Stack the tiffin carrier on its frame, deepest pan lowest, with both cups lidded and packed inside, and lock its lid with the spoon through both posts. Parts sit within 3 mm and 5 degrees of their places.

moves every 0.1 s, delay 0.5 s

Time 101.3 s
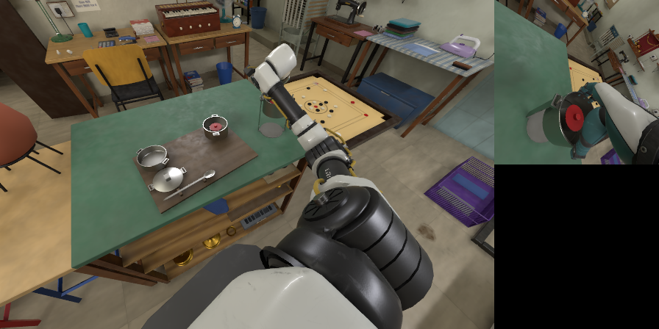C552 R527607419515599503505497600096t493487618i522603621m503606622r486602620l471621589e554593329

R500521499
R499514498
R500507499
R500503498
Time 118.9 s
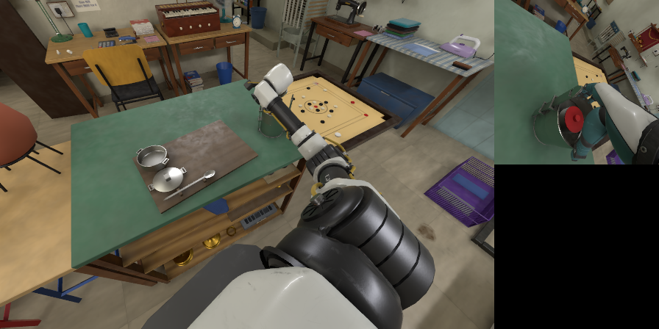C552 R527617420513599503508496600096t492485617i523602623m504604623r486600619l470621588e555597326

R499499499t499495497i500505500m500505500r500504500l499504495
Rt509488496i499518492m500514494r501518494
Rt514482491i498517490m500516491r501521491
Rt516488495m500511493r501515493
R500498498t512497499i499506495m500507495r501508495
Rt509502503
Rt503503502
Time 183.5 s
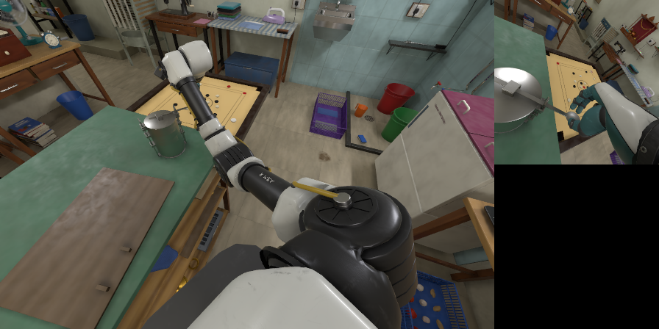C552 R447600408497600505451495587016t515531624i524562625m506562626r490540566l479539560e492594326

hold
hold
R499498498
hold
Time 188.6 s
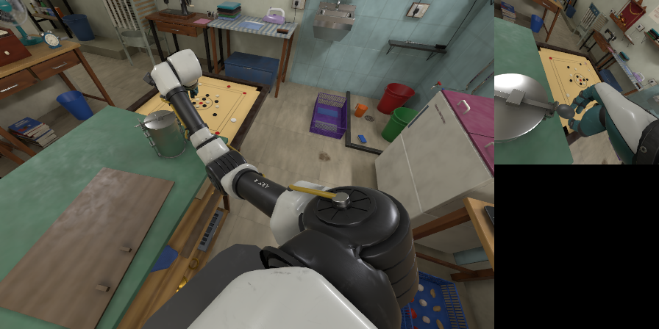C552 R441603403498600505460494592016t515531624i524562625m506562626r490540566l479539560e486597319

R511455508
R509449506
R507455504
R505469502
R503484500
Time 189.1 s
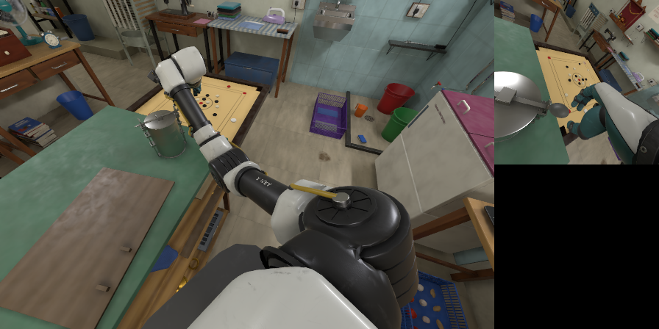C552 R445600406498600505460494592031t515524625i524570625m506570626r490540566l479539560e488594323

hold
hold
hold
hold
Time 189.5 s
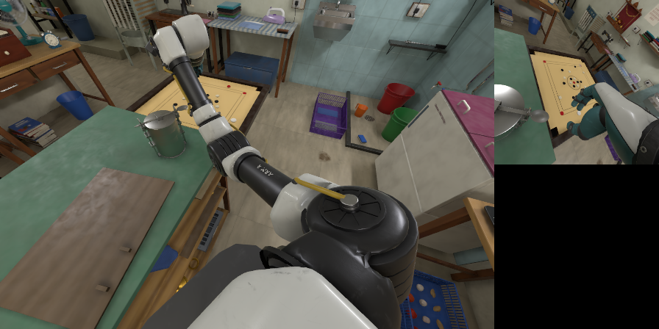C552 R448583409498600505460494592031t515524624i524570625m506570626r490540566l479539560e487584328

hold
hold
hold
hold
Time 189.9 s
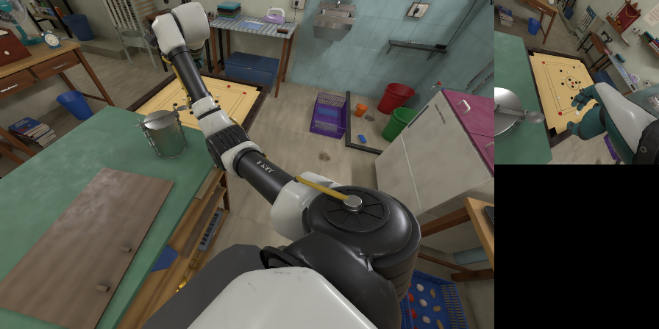C552 R448581410498600505460494592031t515524624i524570625m506570626r490540566l479539560e486583329

hold
hold
hold
hold
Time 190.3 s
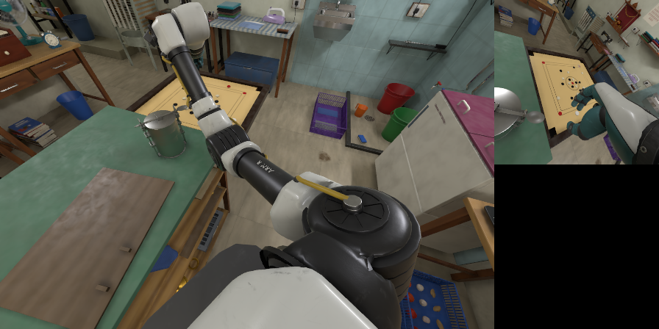C552 R448581410498600505460494592031t515524624i524570625m506570626r490540566l479539560e487583329

hold
hold
hold
hold
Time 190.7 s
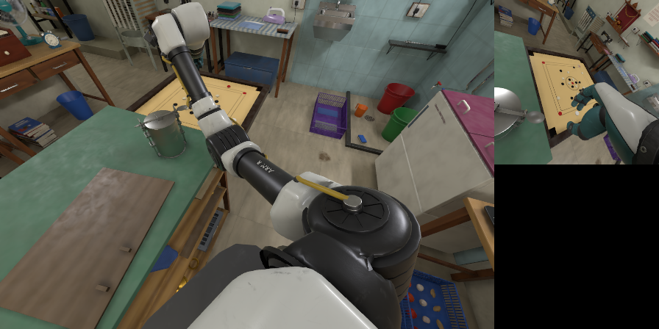C552 R448581410498600505460494592031t515524624i524570625m506570626r490540566l479539560e487583329

done
